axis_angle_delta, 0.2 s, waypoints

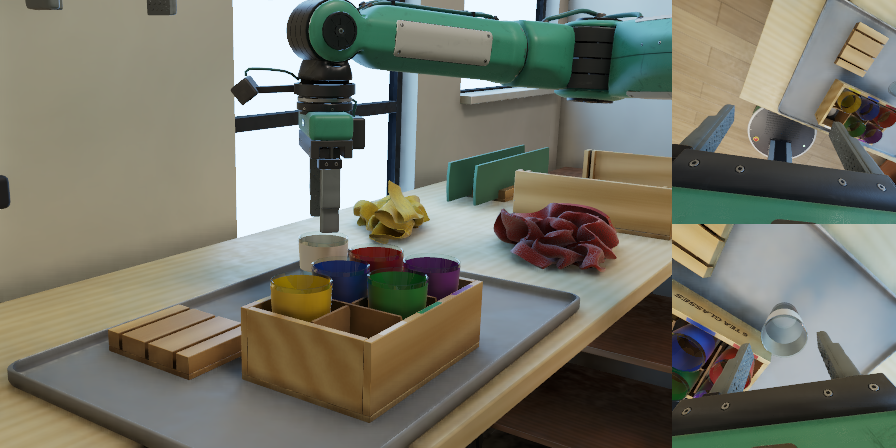R 611 -292 127, 0 0 -100, 53 -85 0, 74. L 602 92 355, 0 0 -100, 0 -100 0, 110. Base. Camera 255 534 331, 37 -90 -23, -92 -38 1

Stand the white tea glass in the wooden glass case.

right position: 0.0 0.0 -1.2; rotation: -0.43 0.16 0.89 0.4; gripper: 7.5
left position: 0.0 0.0 0.0; rotation: -0.65 -0.76 0.04 0.1
base: 0.0 0.0 0.0
